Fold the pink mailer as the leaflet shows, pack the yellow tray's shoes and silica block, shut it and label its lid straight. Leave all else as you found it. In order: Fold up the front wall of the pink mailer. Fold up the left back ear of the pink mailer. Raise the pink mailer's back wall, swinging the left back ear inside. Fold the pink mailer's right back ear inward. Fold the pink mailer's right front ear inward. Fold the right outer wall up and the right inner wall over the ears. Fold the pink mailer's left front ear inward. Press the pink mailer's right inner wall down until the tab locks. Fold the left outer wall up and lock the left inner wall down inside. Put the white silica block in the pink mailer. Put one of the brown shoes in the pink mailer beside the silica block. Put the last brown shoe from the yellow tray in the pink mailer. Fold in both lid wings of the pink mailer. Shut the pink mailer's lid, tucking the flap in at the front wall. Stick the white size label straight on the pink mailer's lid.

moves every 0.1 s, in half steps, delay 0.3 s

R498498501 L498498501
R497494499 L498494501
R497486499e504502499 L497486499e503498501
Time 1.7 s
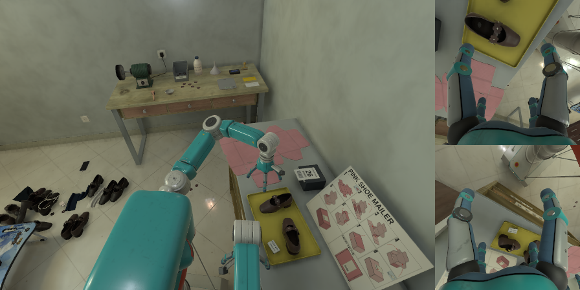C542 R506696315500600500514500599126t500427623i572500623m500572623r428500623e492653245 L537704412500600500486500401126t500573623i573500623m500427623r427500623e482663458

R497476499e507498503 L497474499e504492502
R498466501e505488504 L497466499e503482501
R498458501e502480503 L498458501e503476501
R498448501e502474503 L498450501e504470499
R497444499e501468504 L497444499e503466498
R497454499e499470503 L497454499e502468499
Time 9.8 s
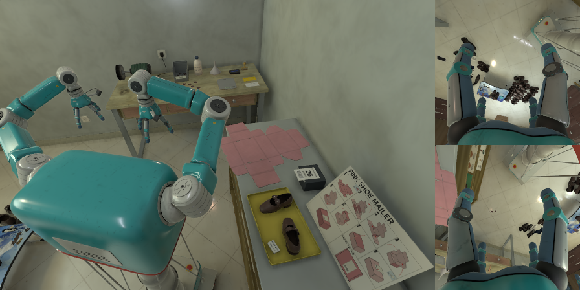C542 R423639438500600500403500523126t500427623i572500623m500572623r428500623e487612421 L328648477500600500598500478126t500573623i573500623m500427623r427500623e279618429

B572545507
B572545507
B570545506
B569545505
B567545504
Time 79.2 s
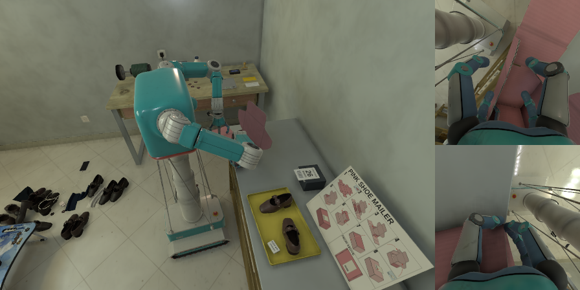C542 R508749472489599492414495551010t500484619i498500618m500507616r484500620e518665411 L484725525500600500500500600080t500547623i547500623m500454623r453500623e478649593

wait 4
Ri472501469r536501468 L497498502
hold
L497498499
hold
hold
R497498499498506501500i472501470r536501468
R497500499497514499500
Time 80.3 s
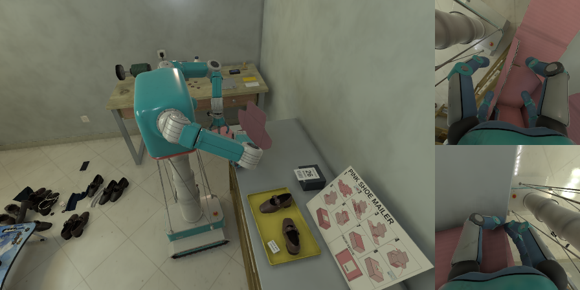C542 R508749472489599492414495551010t500484619i498500618m500507616r484500620e517665411 L484725525500600500500500600080t500547623i547500623m500454623r453500623e478649594

R497500499497518499500
R497502499498520501500i472501471r535501468
R498506501498516501500i472501471r534501469
R500510500496510501500t500517489i477502478m500478482r529502476
R499514498494504502500t500516490i478502480m500479484r528502478
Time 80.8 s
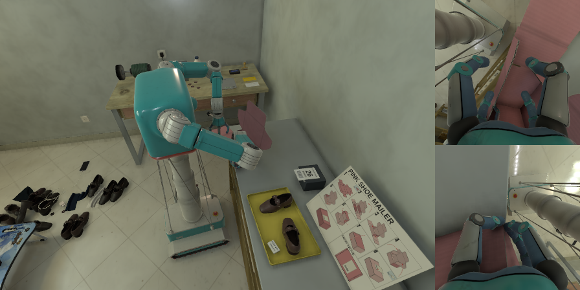C542 R507749472488599491422496563009t500484619i498500618m500507616r486500619e517666411 L484725525500600500500500600080t500547623i547500623m500454623r453500623e478649594

R499520498492500503500t500519487i474502475m500476479r530502474
R498520497t500522484i469500464m500473475r532500472 L500498500
hold
hold
R499522496t500518488i473500472m500478482r527500479
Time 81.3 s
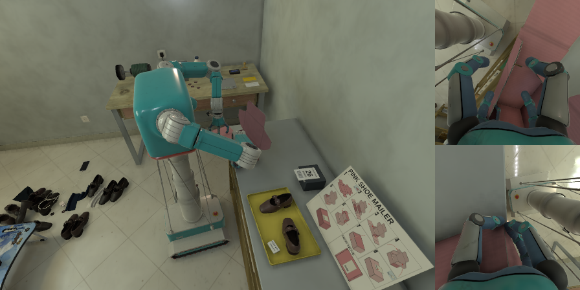C542 R508750472491599488424501565010t500484619i499500618m500507617r487500618e517667414 L483725525500600500500500600080t500547623i547500623m500454623r453500623e478649594

R499526496t500512493i479500481m500485489r521500487
Rt500507496i484500487m500491494r515500492
Rt500505498i487500491m500494497r511500495
Rt500503499i490500494m500496498r508500497
Rt500502499i492500495m500498499r506500498
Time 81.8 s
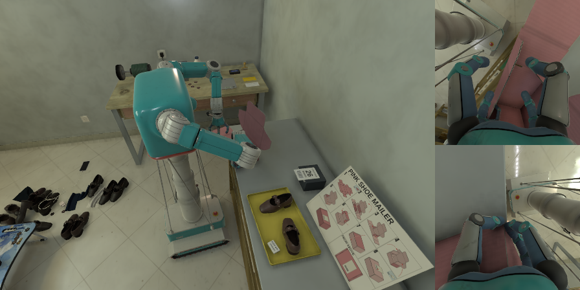C542 R508750472491599488424501565011t500484619i500500618m500508617r487500618e517667414 L483725525500600500500500600080t500547623i547500623m500454623r453500623e478649594

Rt500500501i495500497m500500501r503500499
R498526494t500498501i497500499m500503501r500500501
Rt500497502i499500501m500504502r498500502
Rt500497501i501500502m500504502r497500502
Rt500497501m500504502r496500502
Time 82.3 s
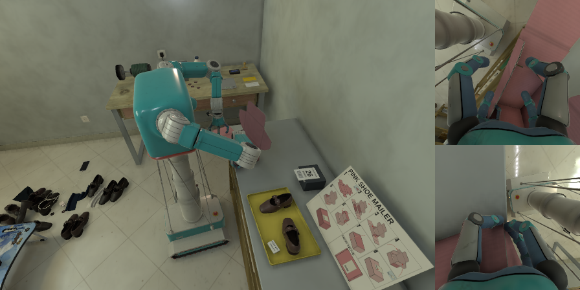C542 R508751473491599488424500565017t500481620i500500618m500512619r486500619e517668414 L483725525500600500500500600080t500547623i547500623m500454623r453500623e478649594

Ri501500501m500504501
Rt500500501i499500501m500501501r499500501
Ri499500501
Rm500500501r500500501
hold
Rt500501500m500499500r501500500
Ri498500500m500499500
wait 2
R499518496i499500499 L493498493498492501500
R499514498i505500500m500501500r499500500 L486500486498484501500e503506491
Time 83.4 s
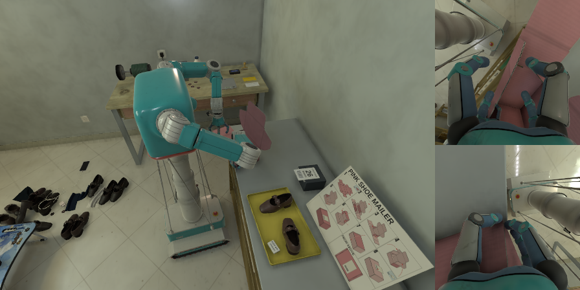C542 R508751473491599489424500564022t500480622i502500622m500515622r483500622e517668414 L483724525500600500500500600080t500547623i547500623m500454623r453500623e478649594

R500514500i514500501m500504501r497500501 L481508482500480500500
Rt500500501i518500502m500505502r496500502 L481520482500480500500
Ri516500501m500505501r497500501 L486542490500486500500
L496556498500496500500
Ri505500500r499500500 L500554500500504500500
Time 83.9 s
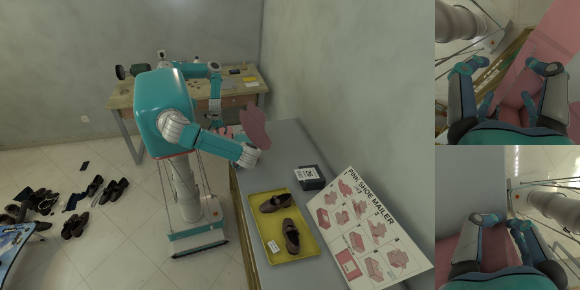C542 R508751473491599489424500565025t500479623i511500622m500518622r481500622e517668414 L479727521500600500486500599080t500547623i547500623m500454623r453500623e478653591

L501542504500512500500
L502522506500522500500
L500508507500532500500
L502500506500536500500
L501498509500538500500
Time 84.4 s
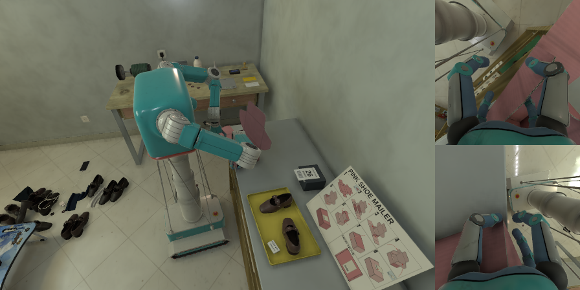C542 R508751473490599489424500565028t500479623i520500623m500521623r479500623e517668414 L479739522500600500493500600080t500547623i547500623m500454623r453500623e477660590

L501498509500538500500
L501498509500538500500
L504498507500538500500
L507498507500538500500r501500500
L508498509500538500500
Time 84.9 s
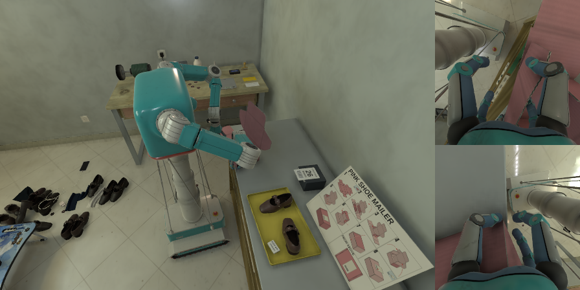C542 R508751473490599489424500565028t500479623i520500623m500521623r479500623e517668414 L479739524500600500531500595080t500547623i547500623m500454623r452500623e478655590

L512498507500538500500r502500500
L513498506500538500500
Rt500501499 L516498502500538500500
L518498498500540500500
L523496492500536500500
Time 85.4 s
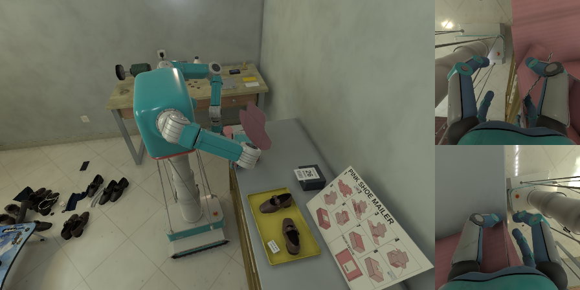C542 R508751473490599489424500565028t500479623i520500623m500521623r479500623e517668414 L481739526500600500558500581079t500546623i547500623m500454623r454500623e480651590

L534496475500510500500
L543498460500484500500r499500500
L539498462501470502500
L528498470501466502500i499500500m500501500
L521498477500470500500
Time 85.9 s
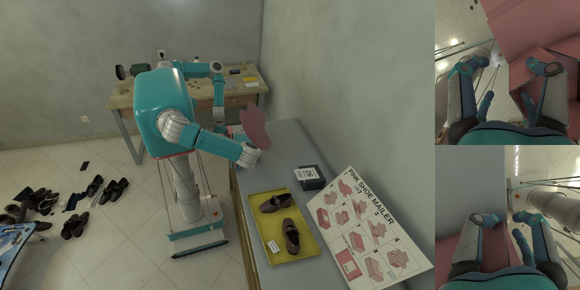C542 R508751473490599489424500565028t500479623i520500623m500521623r479500623e517668414 L488739521500600500570500571079t500546623i547500623m500454623r454500623e483649584

L517500482499474498500i497500500m500503500r503500500e504506485
L516500485500478500500t500490499i486500499m500514499r514500499
L514498486500482500500t500478496i470500493m500529493r530500493
Rt500500501 L512498485498484501500t500468491i459500484m500541484r542500484
L509498489500486500500t500473490i466500484m500534484r535500484
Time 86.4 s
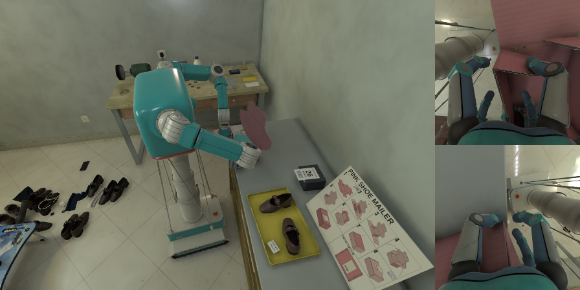C542 R508751473490599489424500565028t500479623i520500623m500521623r479500623e517668414 L494739515500600501548500588070t500543623i540500623m500460623r460500623e484651578

L509498492500492500500t500510503i516500504m500483505r483500505
R498514497496500505500 L507498493500496500500t500514505i527500510m500474509r473500511
L506496491499496498500t500516505i534500510m500467509r463500512
Rt500500499 L503498491500496500500t500507503i511500503m500484504r487500504
L502500489500496500500t500502501i498500499m500500501r499500500
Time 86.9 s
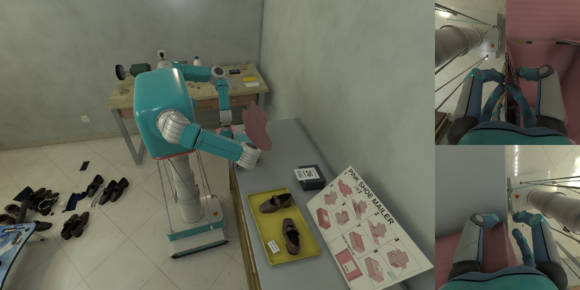C542 R508751473490599488424500565028t500479624i520500623m500521623r479500623e517668414 L496739512500600500540500592046t500533622i527500621m500474621r477500620e485653576

L501500490500496500500t500501500i494500499m500505499r506500499
L500498493t500498499i494500499m500506499r506500499
L498498494i495500500m500507499r506500500
L498498494t500498499i495500500r505500500
L498500494i495500500m500506500r505500500
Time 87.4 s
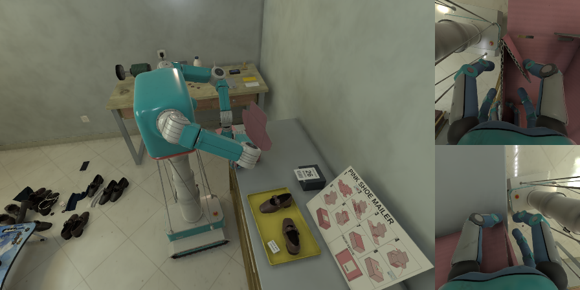C542 R508751473490599488424500565028t500479623i520500623m500521623r479500623e517668414 L496739510500600500537500593066t500542624i536500623m500463624r466500623e485653574

L498500494i495500500m500506500r505500500
R497512495m500500501 L496498493i495500500m500506500r505500500
R498504494 L497498495i495500500m500506500r505500500
R499496496 L498498497i495500500m500506500r505500500
R499496496498494504500m500499500 L503498498500504500500i499500499m500502499r501500499
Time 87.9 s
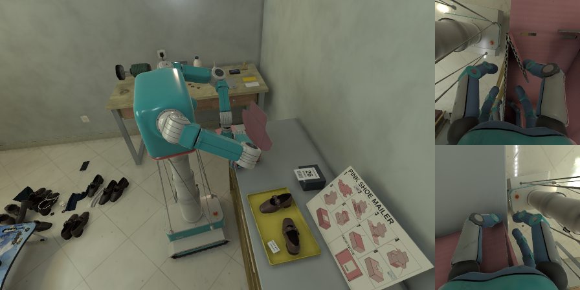C542 R508751473490599488424500565028t500479623i520500623m500521623r479500623e517668414 L495739508500600500537500593057t500541624i529500623m500471623r473500623e485654573

R502496496499488503500 L510498501500510500500t500489498i487500495m500513495r513500495
R505494497499482503500 L515498504500514500500t500476493i472500485m500528484r528500484
R505494497500480500500 L516498506500514500500t500465485i460500471m500539470r539500470
R504496495500482500500r501500500 L516498506500512500500t500470484i466500472m500534471r533500472
R502496496500484500500 L512496504500510500500t500483490i475500479m500526477r525500478
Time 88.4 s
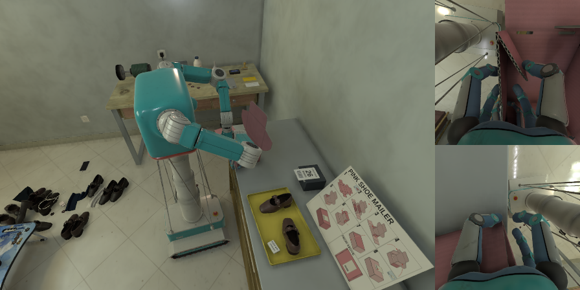C542 R509749472489598486418499557028t500479623i520500623m500521624r478500623e517667414 L498739508500600500544500590025t500527621i511500617m500489617r491500616e486653572

L506496501500508500500t500491495i480500485m500521484r520500485
R500498500r502500499 L501498502t500496498i485500490m500516489r515500490
Rr502500499
Rr502500499 Lt500492496i482500486m500520485r519500486
Rm500498499 Lt500487492i477500480m500525479r524500480
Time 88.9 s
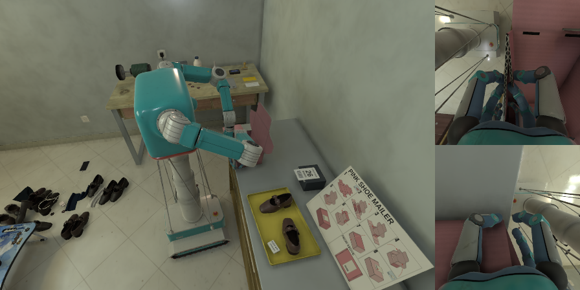C542 R509749472490598485413499549028t500479623i520500623m500521624r478500623e518666415 L500739509500600500550501587016t500520618i509500616m500490617r492500616e486652572

R500498500503502501500t500504499i494500498m500492497r507500498 Lt500485491i475500478m500526477r525500478
R504496502506506501500t500509496i486500494m500484493r514500494 Lt500486492i475500479
R507496503506508501500t500514493i479500489m500478488r522500489 Lt500491496i481500485m500521484r520500485
R505496504506506501500t500498501i504500502m500505502r498500501 Lt500495498i484500489m500517488r516500489
Rt500495503m500512505r492500504 Lt500492496i481500486m500520485r519500486
R499494503503502501500t500494503i513500506m500514505r489500504 Lt500489494i479500483m500523482r522500483
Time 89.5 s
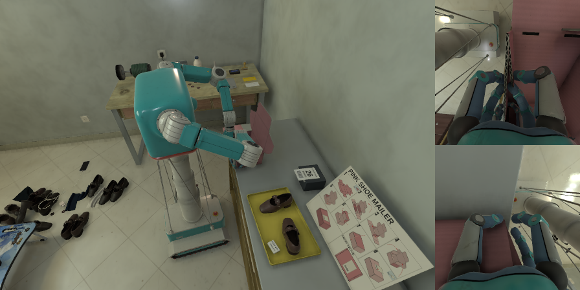C542 R510749472490599488414497552014t500484621i513500620m500511620r485500621e518666413 L500739509500600500550501587016t500519617i509500616m500490617r492500616e486653573

R500496500t500496502i507500502m500508502r492500503 Li478500482m500523481r522500482
Rt500499501i496500501m500496501r499500501 Li479500483m500522482r522500483
Rt500501500i495500500m500495500r501500500 Lt500490495i480500484m500522483r521500484
Rm500494500 Lt500491495i480500485m500521484r520500485
Rt500501499i494500499m500493499 Lt500492495i481500485m500520484
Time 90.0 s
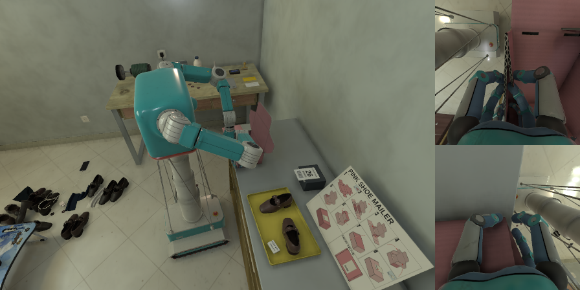C542 R511749473489599490416496554028t500479624i519500623m500520623r478500624e518666413 L500739509500600500550500587015t500519618i509500616m500490617r492500616e486653573

Ri495500499 Lt500492496i481500486m500520485r519500486
Ri495500500m500494500 Li482500486
Ri496500500m500497500
Ri496500501m500501500
Ri495500500
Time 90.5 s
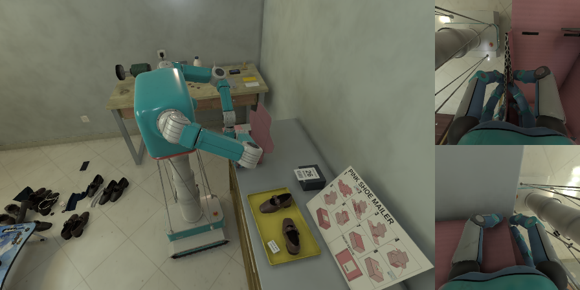C542 R511749473489599490416496554019t500480623i512500623m500512623r479500624e518666413 L500739509500600500550500587016t500519618i509500616m500490617r492500616e486653573

Ri495500500
Rt500501500i496500499m500498499r502500499 Lt500492496m500519486
Rt500514493i480500486m500480488r521500489 Li482500487r518500487
Rt500526484i466500468m500465471r537500474
Rt500526482i465500465m500466469r536500472 Lt500493496
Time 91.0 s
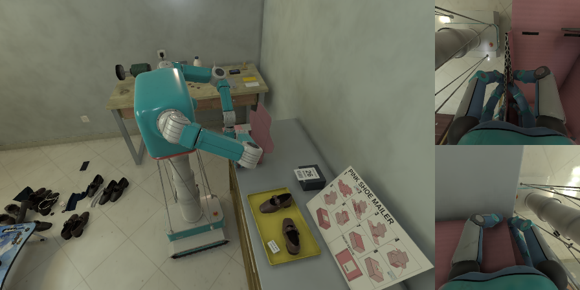C542 R511749473489599490416496554019t500480623i508500624m500512623r479500624e518666413 L500739509500600500550500587016t500519618i509500616m500490617r492500616e486653573

Rt500518488i470500472m500471476r525500482 L498498497500500500500
Rt500520486i468500468m500469472r529500478
Rt500523483i465500462m500466466r532500473
Rt500525480i463500456m500464461r535500468 Lt500492496
Ri463500457
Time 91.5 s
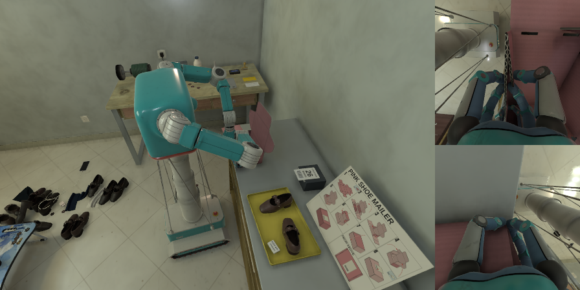C542 R511749472489599490416496554005t500488620i504500621m500506620r488500620e518666412 L500739509500600500549500587016t500519618i509500616m500490617r492500616e486652573

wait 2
R501498502497496499500 L502498499
R504502502494492499500 L504498499
R504506502494494499500 Lt500493496
R500512500494498499500
R499518498496498501500
R496520498494498502500
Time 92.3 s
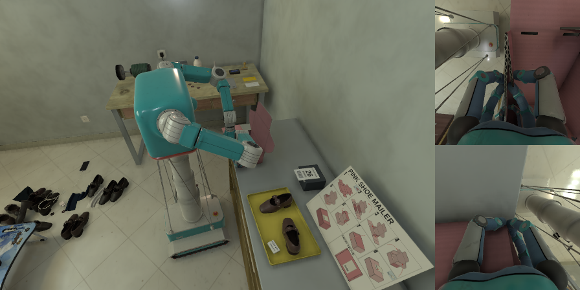C542 R512750473490599488414497552005t500488620i504500621m500506620r488500620e518666414 L501739510500600500549500587016t500519618i509500617m500490617r492500616e486653572

R496522498
Re498506516
R498520497496498501500
hold
hold
